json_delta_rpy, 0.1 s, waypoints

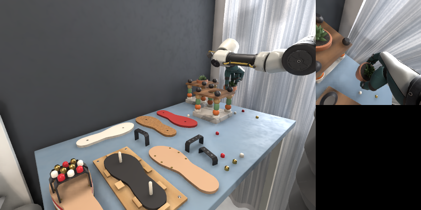R 511 -509 128, 0 0 -100, -1 -100 0, 60, tips 15 9 124, 24 84 125, 6 84 125, -10 42 56, -22 41 51. Base. Camera 141 373 346, 69 -64 -33, -69 -72 -4

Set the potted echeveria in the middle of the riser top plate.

{"arm": {"position": {"x": 5.7, "y": 63.8, "z": 70.0}, "rotation": {"roll": 0.3, "pitch": 0.2, "yaw": -0.1}, "grip": 0.48, "thumb": {"thumb_x": 0.9, "thumb_y": 17.7, "thumb_z": -1.5}, "index": {"index_x": -0.9, "index_y": -9.5, "index_z": -0.7}, "middle": {"middle_x": -0.2, "middle_y": -8.8, "middle_z": -2.0}, "ring": {"ring_x": -0.5, "ring_y": -0.5, "ring_z": 0.6}, "little": {"little_x": 0.8, "little_y": -0.8, "little_z": 0.7}}, "base": {"forward": 0.0, "left": -0.3, "turn_left": 0.0}}
